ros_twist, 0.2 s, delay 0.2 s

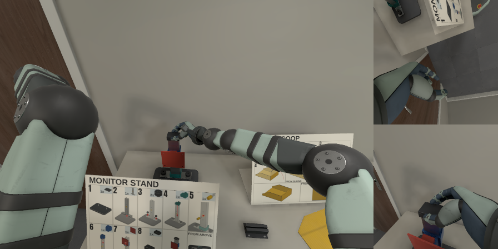R 643 141 275, 3 81 -59, 99 3 10, 27, tips 14 17 104, 20 55 105, 6 58 105, -9 36 46. L 439 510 354, -46 74 -49, -41 31 86, 17, tips 12 -19 105, 13 -60 105, 6 -37 62, -8 -34 55. Base. Head 9 36. Camera 137 12 708, 80 13 -59, 15 -99 0

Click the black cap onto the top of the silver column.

right_twist: {linear: {x: -0.002, y: -0.008, z: 0.027}, angular: {x: 0.00, y: 0.00, z: 0.00}}
right_gripper: {position: 0.012}
right_thumb: {thumb_x: 0.000, thumb_y: 0.000, thumb_z: 0.000}
right_index: {index_x: 0.000, index_y: 0.000, index_z: 0.000}
right_middle: {middle_x: 0.000, middle_y: 0.000, middle_z: 0.000}
right_ring: {ring_x: 0.000, ring_y: 0.000, ring_z: 0.000}
left_twist: {linear: {x: 0.000, y: 0.000, z: 0.000}, angular: {x: 0.00, y: 0.00, z: 0.00}}
left_gripper: {position: 0.017}
left_thumb: {thumb_x: 0.000, thumb_y: 0.000, thumb_z: 0.000}
left_index: {index_x: 0.000, index_y: 0.000, index_z: 0.000}
left_middle: {middle_x: 0.000, middle_y: 0.000, middle_z: 0.000}
left_ring: {ring_x: 0.000, ring_y: 0.000, ring_z: 0.000}
cmd_vel: {linear: {x: 0.000, y: 0.000}, angular: {z: 0.00}}
head: {pan: 0.00, tilt: 0.00}
